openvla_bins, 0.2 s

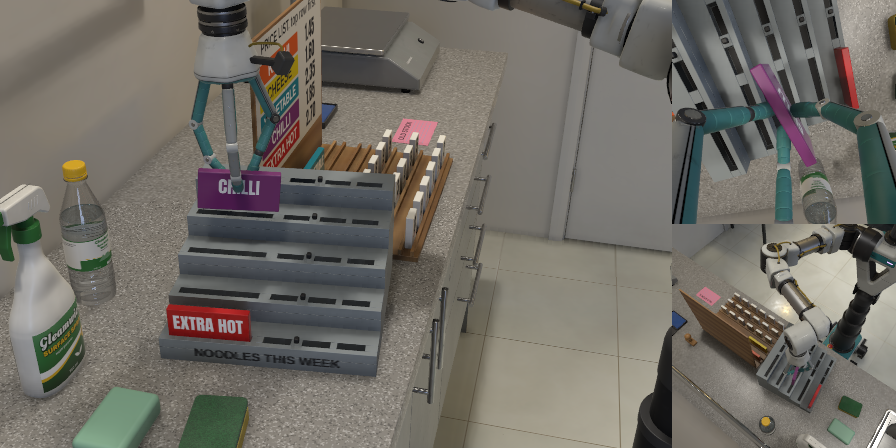R -131 -60 1151, 3 88 48, -82 30 -48, 17, tips 0 -15 199, 11 7 200, -14 7 199. Base. Camera 728, 0 -87 -49

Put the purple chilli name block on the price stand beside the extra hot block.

117 159 122 127 144 138 3 128 128 128 128 128 128 128 128 128 128 128 128
